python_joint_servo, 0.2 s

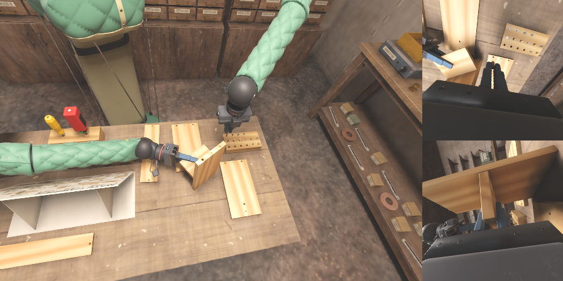R joints 45 36 -95 103 -72 -40 32, 686 48 117, 75 66 1, 1 0 -100, 16. L joints 84 48 -106 113 77 -73 42, 680 201 222, 0 0 -100, 42 91 0, 6. Torso joints 888. Base. Camera 950 -182 868, -35 39 -85, 58 80 13
right.servo_j([0.782, 0.635, -1.654, 1.799, -1.253, -0.700, 0.562])
right.gripper.move(0.016)
left.servo_j([1.471, 0.845, -1.853, 1.977, 1.352, -1.271, 0.738])
left.gripper.move(0.006)
torso.move(0.888)
base.move(0.000, 0.000, 0.000)

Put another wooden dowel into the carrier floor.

right.servo_j([0.781, 0.633, -1.656, 1.794, -1.246, -0.695, 0.565])
right.gripper.move(0.000)
left.servo_j([1.502, 0.766, -1.814, 1.975, 1.401, -1.324, 0.798])
left.gripper.move(0.000)
torso.move(0.891)
